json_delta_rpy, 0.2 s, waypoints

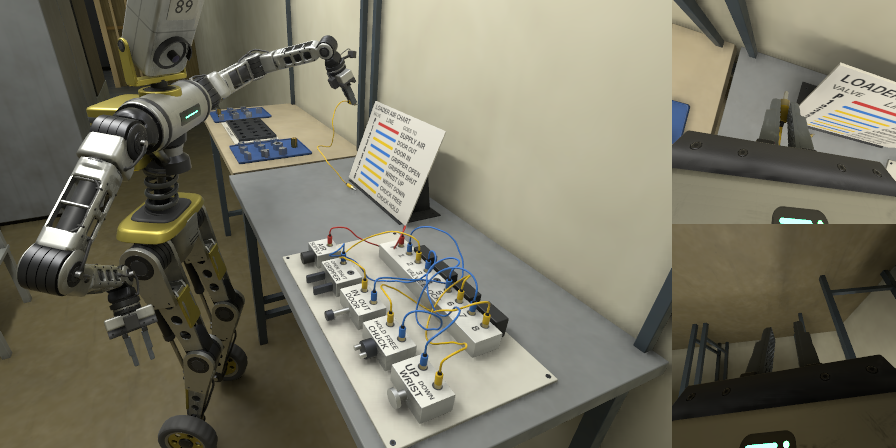R 45 -346 705, 38 -44 -81, 76 65 0, 26. L 494 505 1165, 40 26 -88, 55 -83 0, 11. Base. Camera 603 -1008 1491, -10 87 -49, 99 11 0

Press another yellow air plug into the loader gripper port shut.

{"right": {"position": {"x": -0.6, "y": -0.1, "z": 0.2}, "rotation": {"roll": 0.0, "pitch": 0.1, "yaw": -0.7}}, "left": {"position": {"x": -17.7, "y": -28.5, "z": 53.6}, "rotation": {"roll": -2.9, "pitch": 4.8, "yaw": -0.3}, "grip": 0.00}, "base": {"forward": 0.1, "left": 0.1, "turn_left": 0.0}}
